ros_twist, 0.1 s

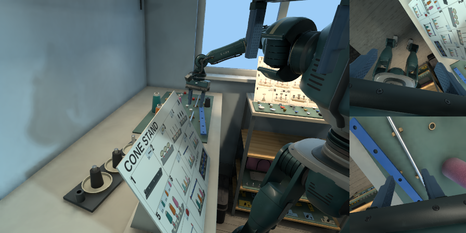R 98 -595 932, 10 5 -99, 56 -83 1, 52. L 352 -9 1256, 0 0 -100, 0 -100 0, 110. Base. Camera 635 187 1295, -43 -80 -42, -89 46 3

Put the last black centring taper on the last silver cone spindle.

right_twist: {linear: {x: -0.204, y: -0.135, z: 0.000}, angular: {x: -0.07, y: 0.13, z: 0.01}}
right_gripper: {position: 0.052}
left_twist: {linear: {x: 0.000, y: 0.000, z: 0.000}, angular: {x: 0.00, y: 0.00, z: 0.00}}
left_gripper: {position: 0.110}
cmd_vel: {linear: {x: 0.000, y: 0.000}, angular: {z: 0.00}}
